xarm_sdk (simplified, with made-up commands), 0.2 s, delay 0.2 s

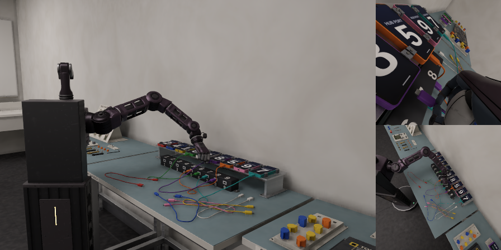R 109 -670 92, -2 3 -100, -86 -50 0, 0, tips 14 31 90, 16 44 91, 6 38 53, -9 35 47, -18 36 43. Base. Camera -1469 -525 569, 99 -4 -17, -4 -100 1
arm.set_servo_cartesian([109.1, -670.0, 92.5, 180.0, 1.8, -59.7])
arm.set_gripper_position(0)
arm.move_thumb(13.9, 31.3, 90.0)
arm.move_index(15.9, 43.5, 91.5)
arm.move_middle(5.7, 37.5, 52.7)
arm.move_ring(-8.8, 35.4, 47.0)
arm.move_little(-18.4, 35.5, 42.5)
base.move(0.0, 0.0, 0.0)

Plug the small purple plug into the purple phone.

arm.set_servo_cartesian([111.2, -675.4, 92.1, 179.9, 2.7, -60.0])
arm.move_thumb(16.3, 45.9, 81.6)
arm.move_index(19.3, 29.5, 81.4)
arm.move_ring(-9.0, 35.6, 46.8)
arm.move_little(-18.0, 35.5, 42.4)
